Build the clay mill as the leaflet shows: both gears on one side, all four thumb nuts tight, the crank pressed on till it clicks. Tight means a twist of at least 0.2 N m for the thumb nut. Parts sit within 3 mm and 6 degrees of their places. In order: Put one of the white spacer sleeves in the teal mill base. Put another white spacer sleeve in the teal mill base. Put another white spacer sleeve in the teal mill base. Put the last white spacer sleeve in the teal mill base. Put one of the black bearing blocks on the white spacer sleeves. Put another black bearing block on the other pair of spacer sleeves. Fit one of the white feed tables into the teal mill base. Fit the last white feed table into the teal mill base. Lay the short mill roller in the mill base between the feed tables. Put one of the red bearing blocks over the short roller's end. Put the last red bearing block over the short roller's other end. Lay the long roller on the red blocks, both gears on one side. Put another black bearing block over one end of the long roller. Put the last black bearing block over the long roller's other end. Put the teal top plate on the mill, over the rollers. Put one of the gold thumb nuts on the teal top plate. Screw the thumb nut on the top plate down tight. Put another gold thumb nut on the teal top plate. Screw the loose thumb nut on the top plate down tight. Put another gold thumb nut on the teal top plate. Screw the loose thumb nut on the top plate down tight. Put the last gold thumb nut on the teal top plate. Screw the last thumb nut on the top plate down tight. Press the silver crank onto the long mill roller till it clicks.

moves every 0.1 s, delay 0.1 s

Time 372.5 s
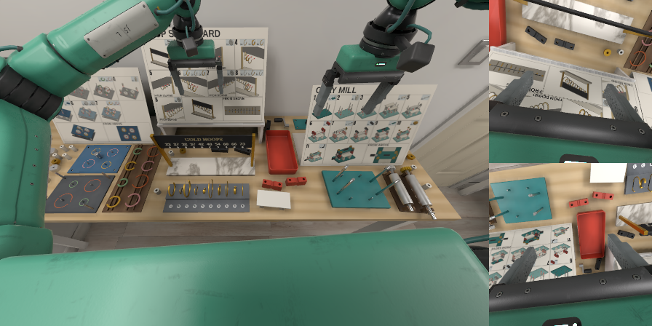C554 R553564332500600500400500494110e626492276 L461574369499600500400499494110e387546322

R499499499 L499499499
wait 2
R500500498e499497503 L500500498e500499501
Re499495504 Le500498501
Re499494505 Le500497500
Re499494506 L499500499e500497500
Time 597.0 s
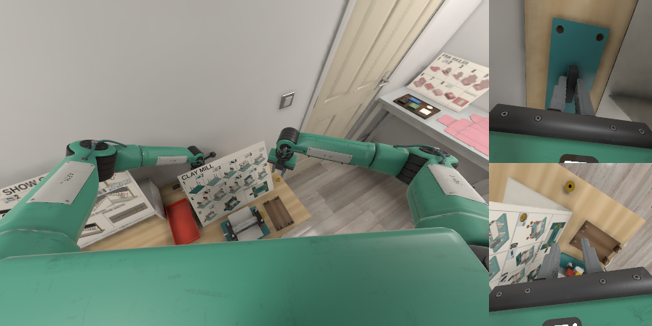C554 R534665352500600500592500461032e617594312 L436706370500600500547500412013e390592316

L499470500
L500467499
L500470499
L500477499
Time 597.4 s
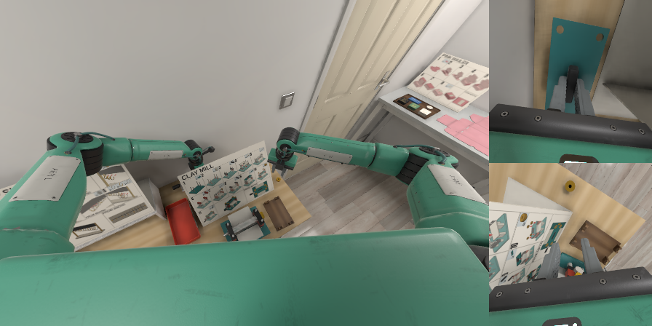C554 R534664352500600500592500461032e618594312 L436695370500600500547500412013e385584316

L500487499
hold
hold
L499484495
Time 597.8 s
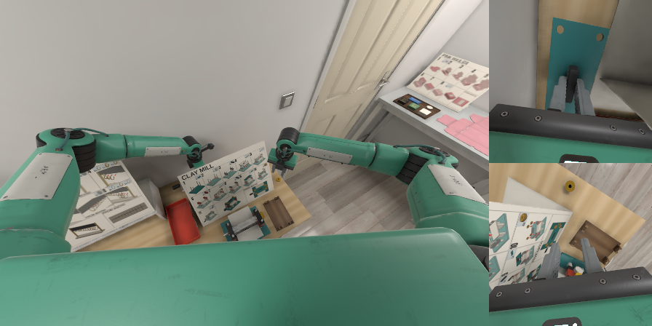C554 R534665352500600500592500461032e617594311 L436692370500600500547500412013e384582316

L499469491
L498459489e486473498
L498458487
L498456488
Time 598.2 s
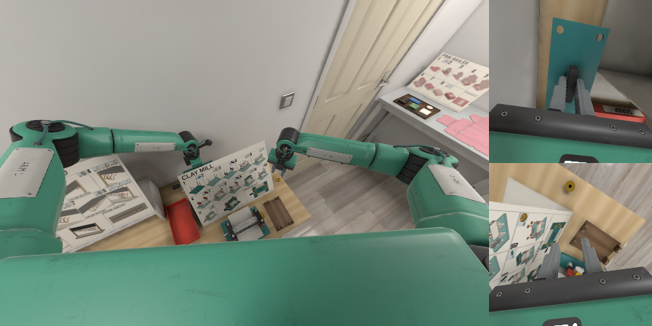C554 R535665352500600500592500461032e618594312 L435676366500600500547500412013e377572314

L499455488
L499455489
L499454489
L499449492
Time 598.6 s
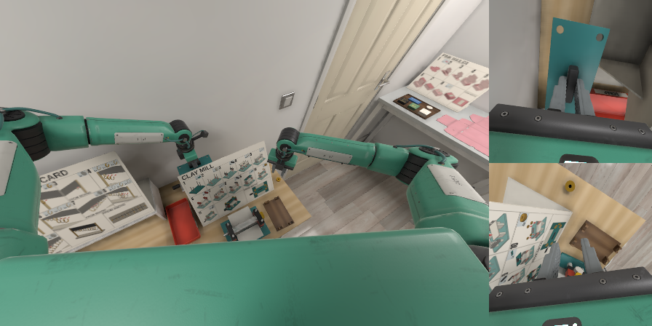C554 R534665352500600500592500461032e618594312 L435657361501600500547500412013e370561310

Re498500502 L500443495500500501500e492470494
L502439496e494469494
L506439494e497470495
L515446484e499474496
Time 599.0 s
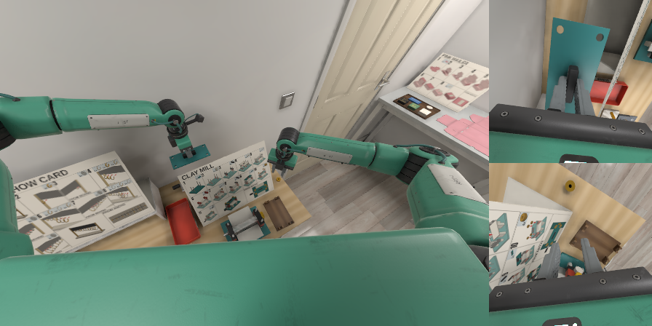C554 R535664352500600500592500461032e618594312 L436632359500600501547501412013e366548307

L525456473e504478500
L534473463e507485504
L540487458e515490511
L542496455
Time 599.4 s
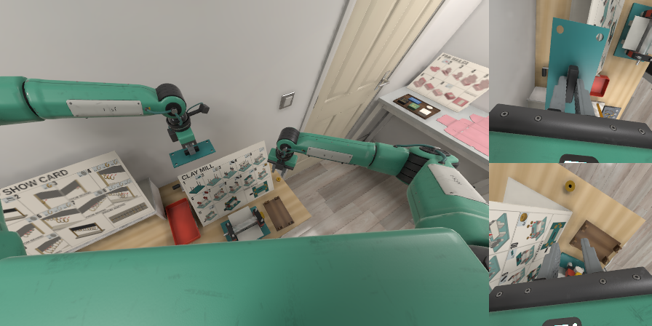C554 R535664352500600500592500461032e618594312 L451623344499600501547501412013e369541308

L543498455
L543501454499501499500
L541504455
L539513457
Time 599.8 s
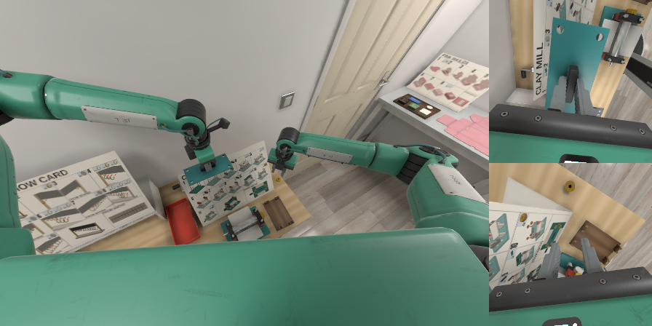C554 R534664352500600500592500461032e617594312 L466624328500600501546501411013e379540316

L538522458e539512524
L534532463e541520523
L530539468e539528521
L525544470e537535517
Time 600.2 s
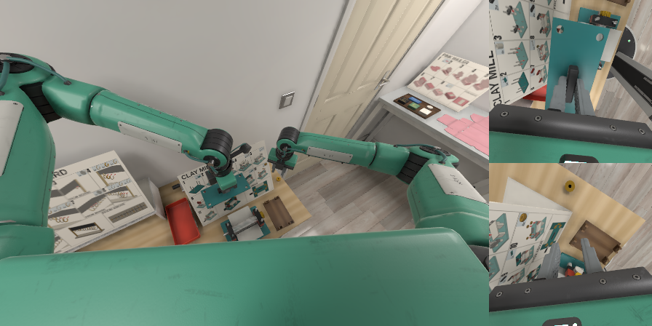C554 R534664352500600500592500461032e617594312 L481637313500600500546501411013e396548326

Re498501501 L524547471e537538514
L523548472500501500500e537543510
L523546473e536541507
L523547473e536542503
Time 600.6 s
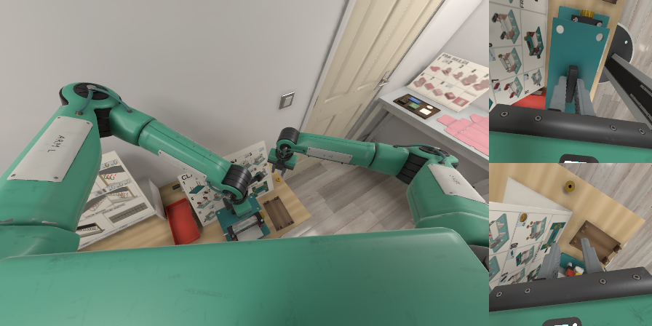C554 R534664352500600500592500461032e617594312 L493660300499600500546501411013e413565330

L523545474e533543499
L518536478e526535497
L512526484e518523497
L506513491
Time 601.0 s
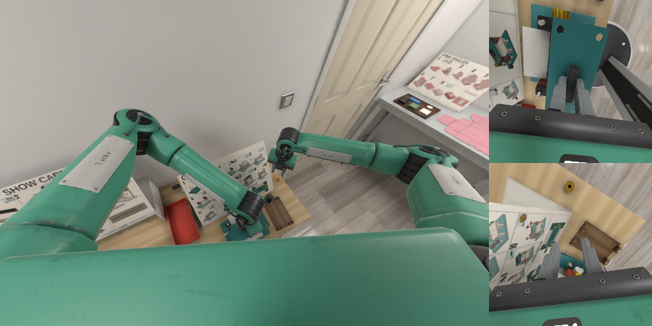C554 R534664352500600500592500461032e617594312 L499674293499600501546501411013e424580330

hold
hold
hold
hold
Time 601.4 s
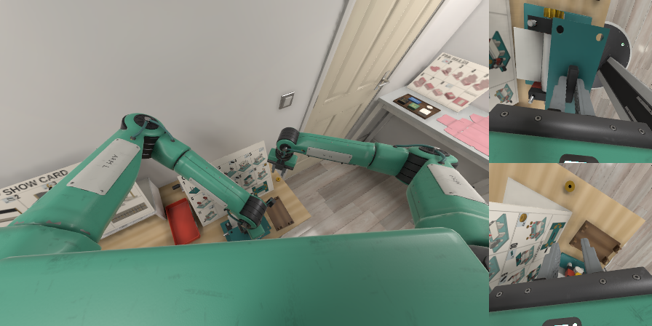C554 R534665352500600500592500461032e617594312 L500675292500600500546501411013e426582330

hold
hold
L498499499
hold
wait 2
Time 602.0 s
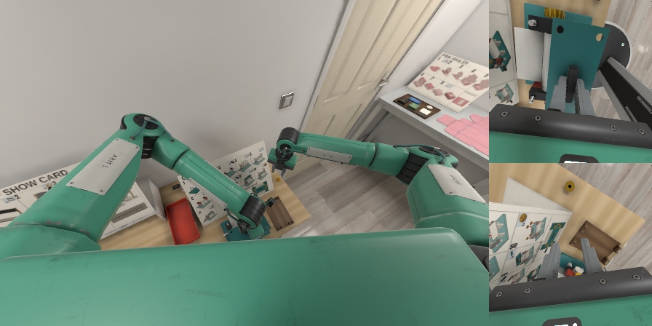C554 R534665352500600500592500461032e617594312 L500675292500600500546501411013e425582330

L494500508
L489503518500500499500
L487504522501500498500
L488504519
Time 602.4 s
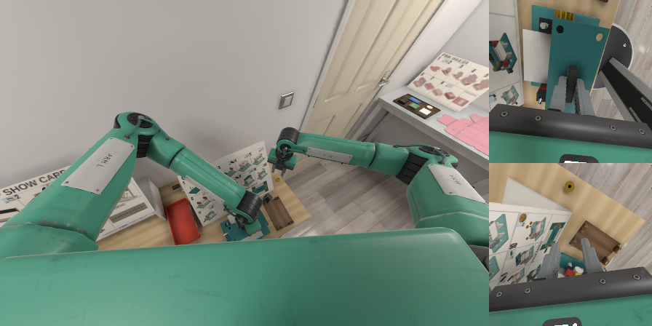C554 R534665352500600500592500461032e617594312 L496677300501600501545500411013e420580329

L492504510
L497505502
L500506499
L500505499
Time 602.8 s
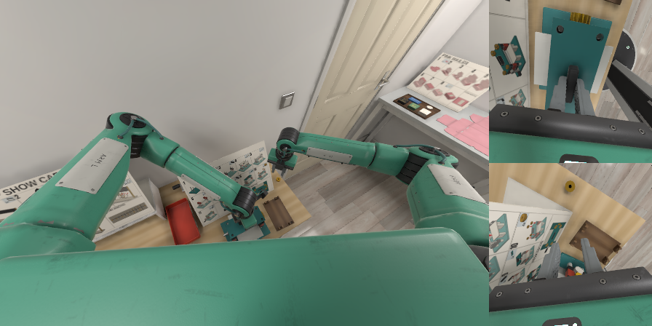C554 R534665352500600500592500461032e617594312 L495679302501600501545501411013e418581329

L499503499
hold
hold
hold
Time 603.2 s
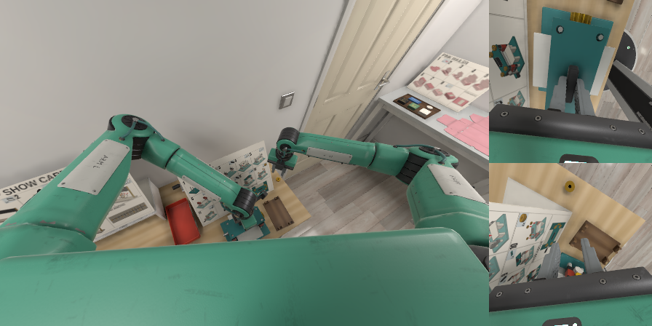C554 R534665352500600500592500461032e617594312 L495680302501600501546500411013e418582329

L499503498
L499508498
L499510499
L499508499
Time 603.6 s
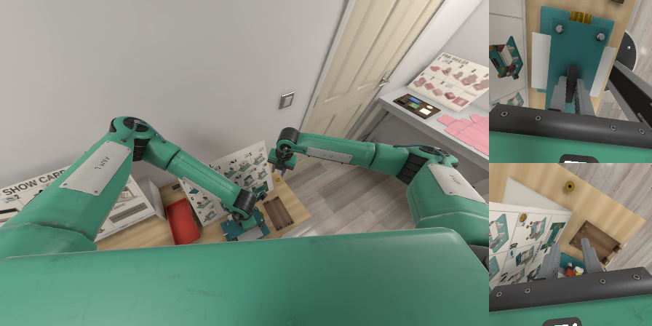C554 R534665352500600500592500461032e617594312 L495682302501600501545501411014e418583328

L499508499e502502500
L499509499500500500515
L499509499500500500513
hold
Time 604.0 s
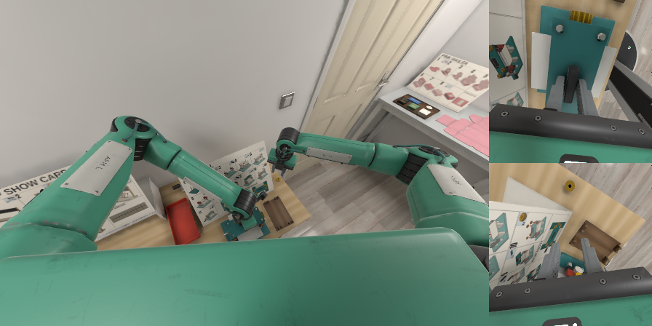C554 R534665352500600500592500461032e617594312 L495684302501600501546501411026e419583329

hold
R500498500500501500505 L499497499
R506498509500505500500 L497483498
R513499520500510500500 L492470499
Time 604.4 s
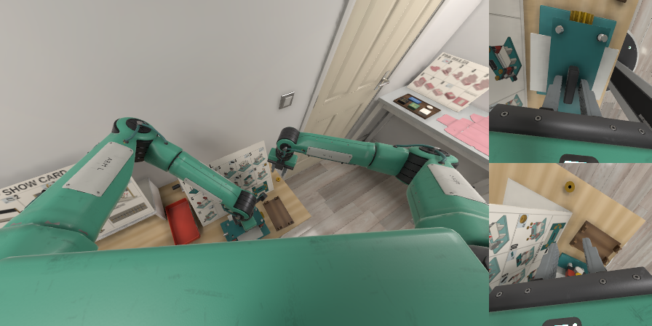C554 R536664355500600500590500456037e617594312 L494680302501600501545501411026e418583329

R519502532500515500500 L477466500
R522509536500519500500 L462469501e460469498
R516525528500521500500 L450473502e451469492
R508541515501522500500 L446476502e445468487
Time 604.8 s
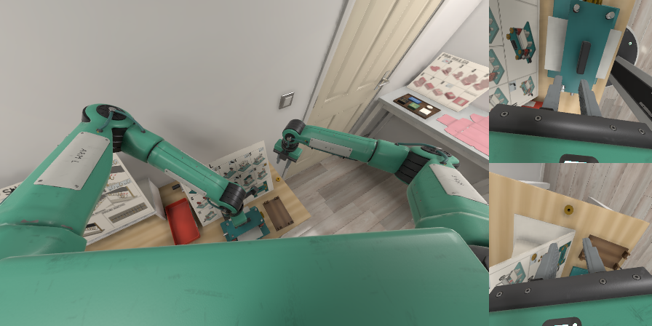C554 R544670367499600499577500436037e616595312 L481669302501600501546501411026e403570327

R503549505501521499500 L445478501e444471481
R500548500501519499500 L446478501e438479472
R499540498501515500500 L446478501e434488462
R499528498501510500500 L446478501e433493453
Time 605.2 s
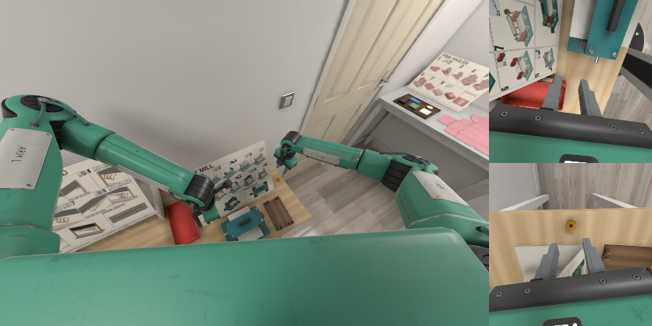C554 R545689369500600500557500418037e611604310 L458659303502600501546500411026e377561315

R500514498500506500500 L446479501e437490448
L449480501e444494444
L459484501
L471488500
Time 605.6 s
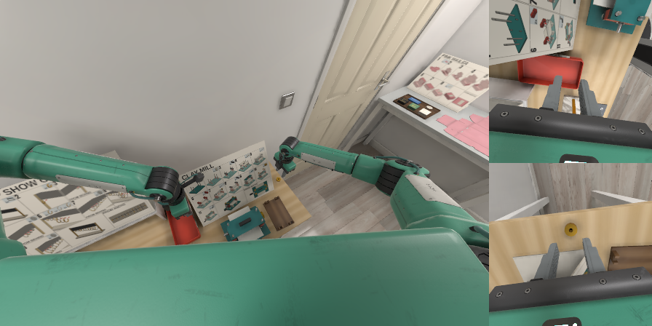C554 R545693369500600500552500415037e611606310 L436651304502600501546500411026e354558293

L485493500
hold
hold
R500500499
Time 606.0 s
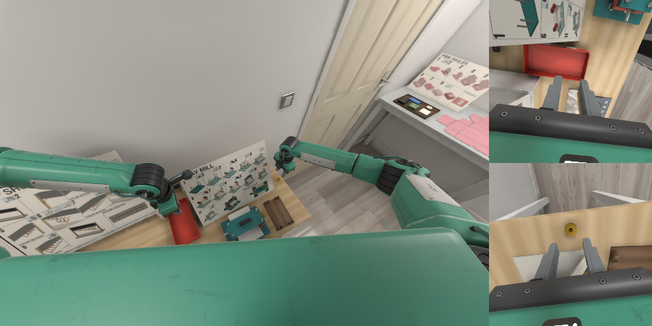C554 R545693369500600500552500415037e611606310 L434650304501600501545500411026e350557289

hold
hold
hold
R501499498
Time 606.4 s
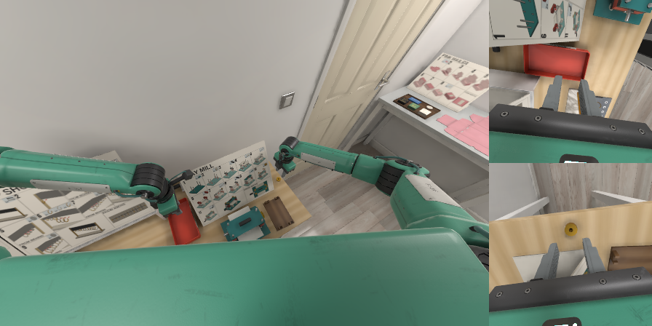C554 R545693369500600500552500415037e611606310 L434650304501600501545500411026e350557289

hold
hold
hold
R501511500500500500507
R501523500
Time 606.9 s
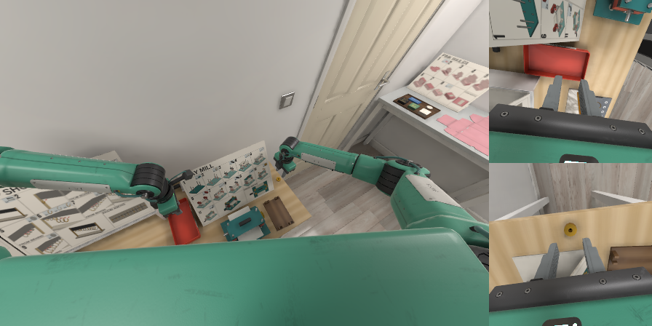C554 R545693369500600500552500415037e610607310 L434650304501600501546500411026e350557289

R502529499
R502528500501499500500
R501525500e488508501
R500520500
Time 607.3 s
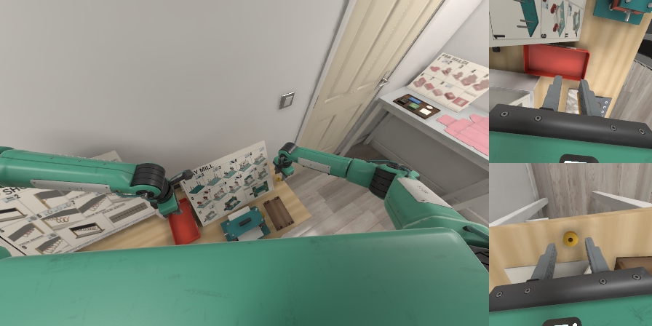C554 R546706369500600500553500415044e606612309 L434650304501600501546500411026e350557289

R500512500
R500506498
R501501499
hold
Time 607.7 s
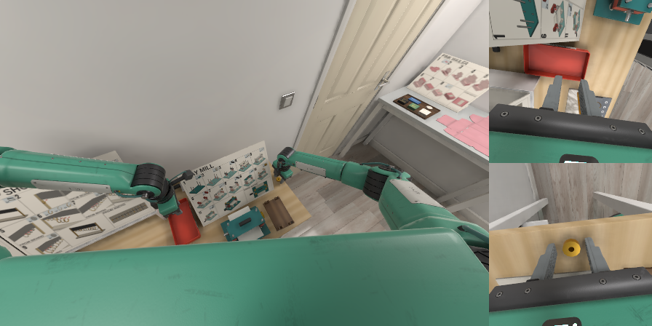C554 R546711369500600500553500415044e604613309 L434650304501600501546500411026e350557289

R501499499500500500460
R500499499500500500460
R500499499500500500460
R500499499500500500474
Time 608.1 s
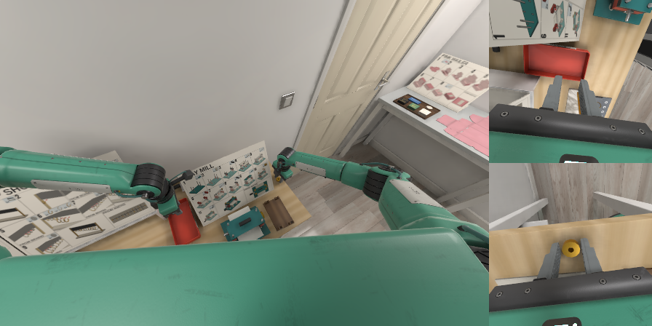C554 R546711369500600500553500415026e604613309 L434650304501600501546500411026e350557289

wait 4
R501499499
hold
hold
hold
R500489499
R500479499
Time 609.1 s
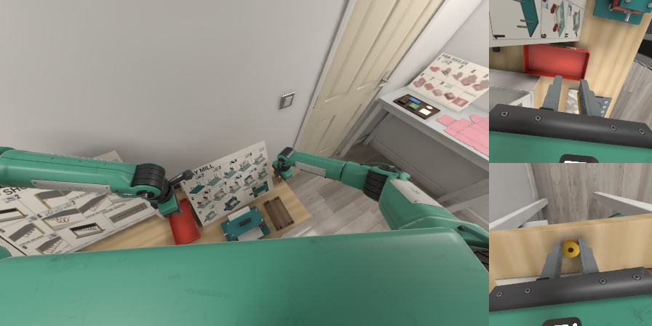C554 R546708369500600500553500415026e605613309 L434650304501600501546500411026e350557289

R501471499500501500500
R500468498
R500471499
R500478499
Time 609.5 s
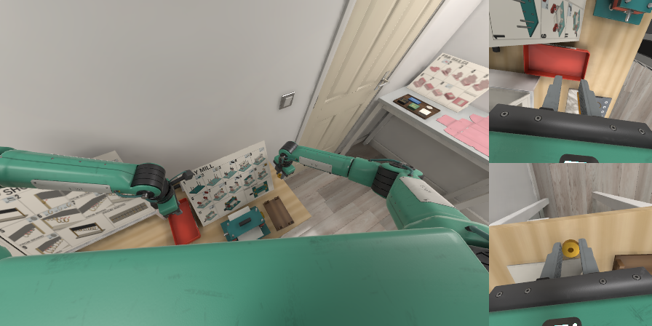C554 R546697369500600500552500415026e609608310 L434650304501600501546500411026e350557289

R500488499
R500495499
hold
hold
R501499497
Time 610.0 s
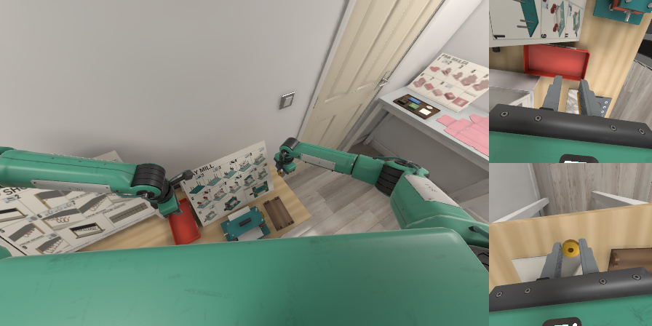C554 R546695369500600500552500415026e610607310 L434650304501600501546500411026e350557289

R502499488e506496499
R504499473e514492495
R506499462e519490491
R506499462e518490491 L501499498
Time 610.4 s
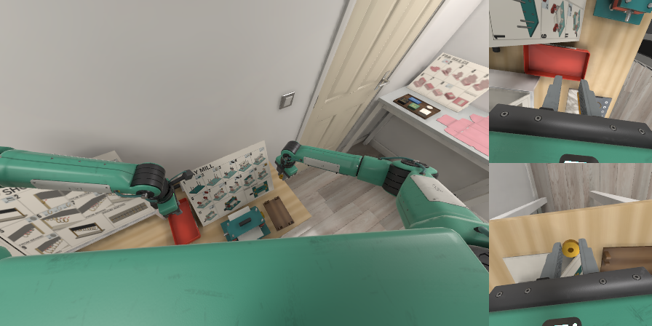C554 R548695357500600500552500415026e616604307 L434650304501600501546500411026e350557289

R504499475
R502499490
hold
hold
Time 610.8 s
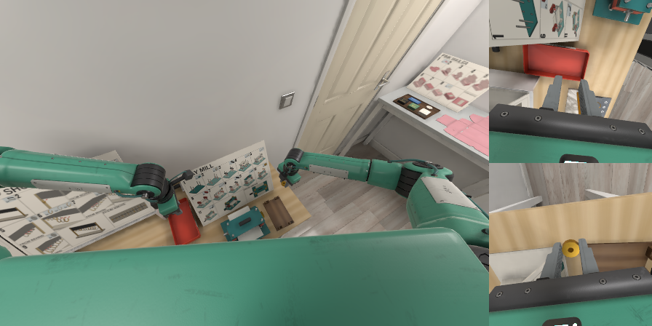C554 R548695353500600500552500415026e619602306 L434650304501600501546500411026e350557289

hold
R500488498500490500500
R500477498500480500500
R500466499500471500500
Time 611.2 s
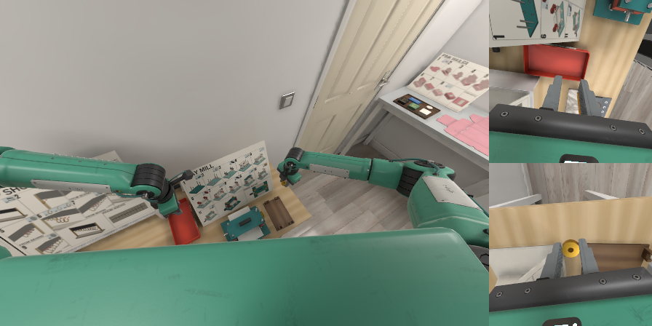C554 R548690353500600500564500423026e621600306 L434650304501600501546500411026e350557289

R500461499500465500500
R500458499500462500500
R500458499499462500500e507474507
R500458499499462500500e506473507
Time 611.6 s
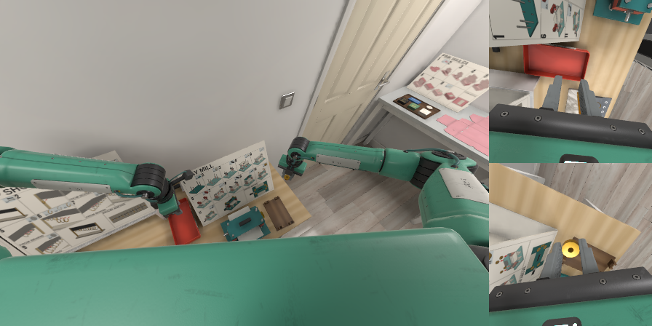C554 R548673353500600500594500466026e624589308 L434650304501600501546500411026e350557289

R500458499500462500500
R500458498500461500500
R500458498500461500500
R500457499500462500500
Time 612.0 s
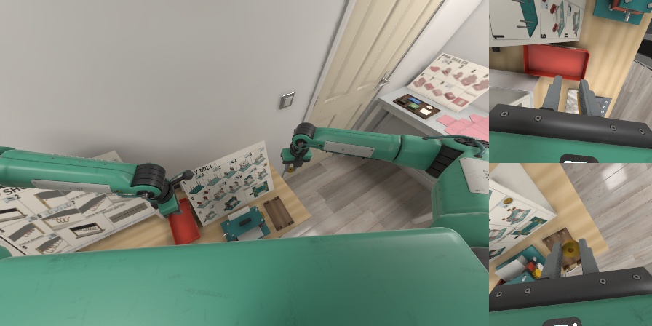C554 R548653353500600500596500529026e627580309 L434650304501600501546500411026e350557289

R500458499500462500500
R499460497500462500500
R496463495500462500500e501480504
R491470490499462500500e498483506
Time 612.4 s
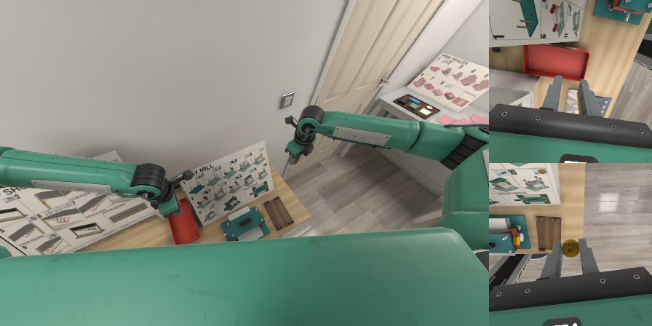C554 R547639353500600500571500571026e629571310 L434650304501600501546500411026e350557289

R486477486499462500500e496488507
R480485480500462500500
R476492475500462500500
R472497472500461500500
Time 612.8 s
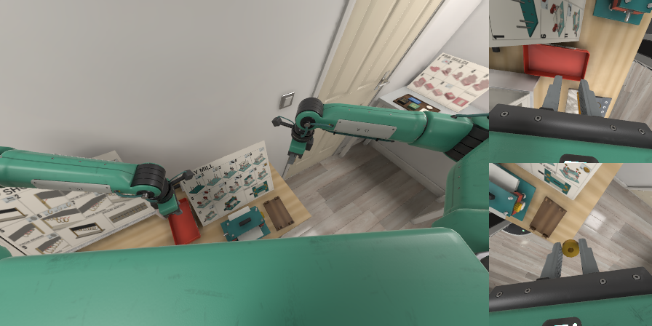C554 R539632345500600500522500598026e626568313 L434650304501600501546500411026e350557289

R471499471500462500500
R471500470500462500500
R471499470499462500500e478499518
R470499470499462500500e476499519
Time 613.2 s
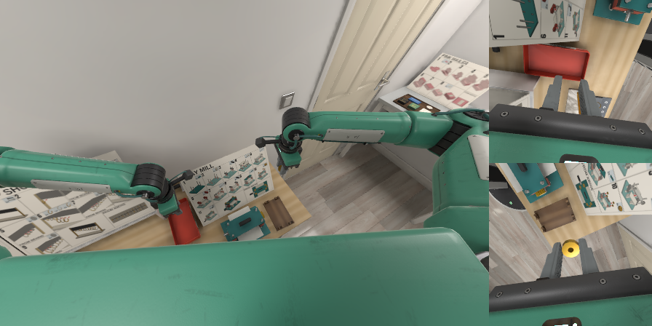C554 R525632332501600500459500591026e618568320 L434650304501600501546500411026e350557289

R470499470500462500500e474500519
R471500470500462500500e473502518
R472501471500462501500e470502517
R473505472499462501500e469504516
